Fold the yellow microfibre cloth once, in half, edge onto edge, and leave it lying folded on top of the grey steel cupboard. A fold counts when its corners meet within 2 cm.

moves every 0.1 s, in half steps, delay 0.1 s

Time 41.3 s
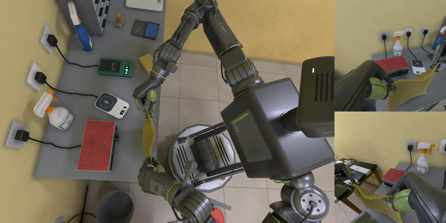C569 R498661307517565426403500478000t514538625i517552626m506545563r490543556l478542551e551636414 L501660265496582557600505499000t516461626i517447626m506455563r490457556l478458551e563660180

hold
hold
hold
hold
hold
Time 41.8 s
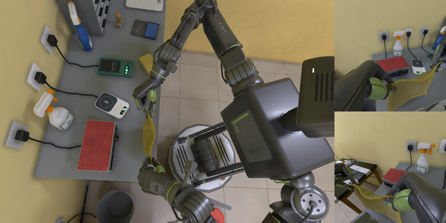C569 R498661307517565426403500478000t514538625i517552626m506545563r490543556l478542551e551636414 L501660265496582557600505499000t516461626i517447626m506455563r490457556l478458551e563660180

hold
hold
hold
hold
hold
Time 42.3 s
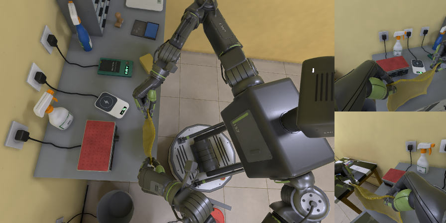C569 R498661307517565426403500478000t514538625i517552626m506545563r490543556l478542551e551636414 L501660265496582557600505499000t516461626i517447626m506455563r490457556l478458551e563660180

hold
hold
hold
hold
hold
